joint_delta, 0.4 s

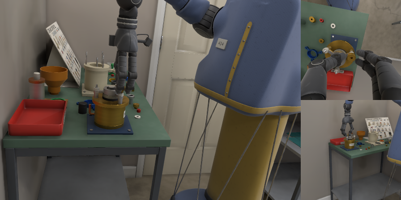R joints 121 18 -111 113 -69 23 106, 654 30 163, -1 0 -100, 21 98 0, 28, tips 0 -26 176, 15 25 178, -15 24 178. Torso joints 625. Camera 1015 742 400, -53 -78 -33, -85 52 13

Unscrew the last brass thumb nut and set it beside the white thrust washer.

R484505521499478493799501t500499500i500500500m500500500
